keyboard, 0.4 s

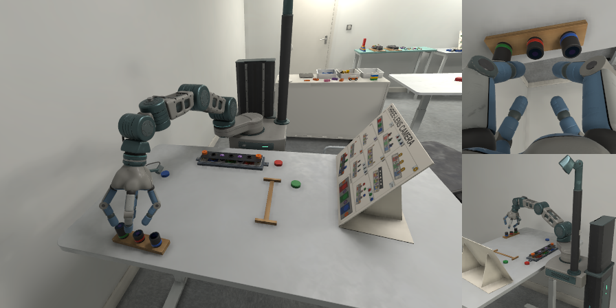R -314 460 436, -18 89 -41, 34 -33 -88, 59, tips 0 -39 158, 38 0 157, 0 39 158, -39 0 158. Base. Camera 568, -3 52 86, 100 7 0

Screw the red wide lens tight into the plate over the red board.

> a7 r1 s7 q2 j1 x1
